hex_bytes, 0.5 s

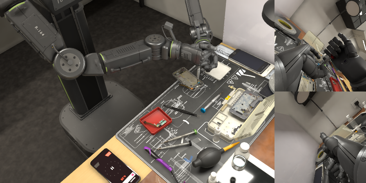R 191 605 699, 94 4 34, 34 -2 -94, 0, tips 46 84 65, 19 39 47, 4 38 45, -11 35 39, -24 37 53. L 142 676 681, -60 -1 -80, -80 0 60, 12, tips 14 -22 90, 14 -56 91, 6 -36 62, -8 -34 56, -18 -32 50. Base. Camera 763, -8 75 66, 99 11 0

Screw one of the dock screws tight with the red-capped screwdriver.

800800800800800800FFF8008008008008008008008008008008008008008008007FC7EE8657B9805801D81800800800800800800800800800800800800800800800800800800
